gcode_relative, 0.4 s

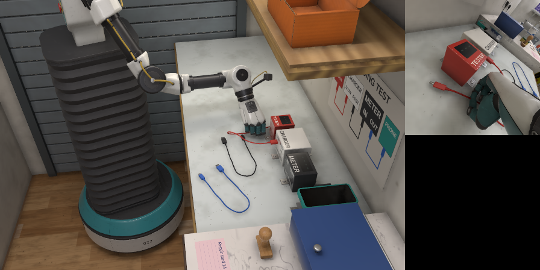R 437 -549 -6, 12 -1 -99, -10 -100 0, 0, tips 18 41 105, 20 49 106, 7 43 69, -10 40 61, -21 40 55. Base. Camera -155 -1511 907, 28 72 -63, 92 -39 -4

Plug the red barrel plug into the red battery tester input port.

G91 G1 X-4.9 Y3.4 Z0.8 A0.0 B0.0 C-0.5 S0.0
M100 (middle) 0.1 0.1 -4.7
M100 (ring) 0.1 0.9 -2.3
M100 (little) -0.5 0.8 -2.5
